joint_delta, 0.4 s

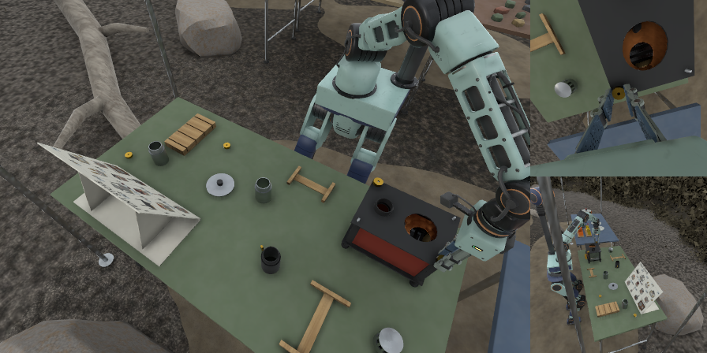R joints -31 49 23 76 -20 59 150, 449 426 189, 0 0 -100, -100 5 0, 25. Torso joints 355. Base. Camera 905 207 866, -50 -33 -80, -54 84 0

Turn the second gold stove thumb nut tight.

R519512539496461511394512 B500500500
